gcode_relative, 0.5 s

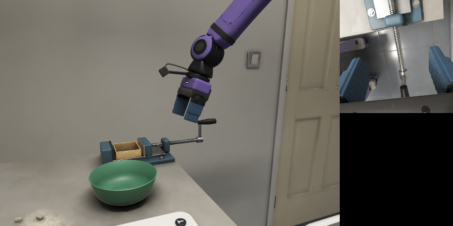R 749 283 1031, 0 36 -93, 100 0 0, 81. Camera 129 556 1176, 92 -34 -21, -34 -94 0

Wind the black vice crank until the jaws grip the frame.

G91 G1 X-0.2 Y-68.6 Z-27.1 A14.4 B-0.1 C-0.1 S81.3
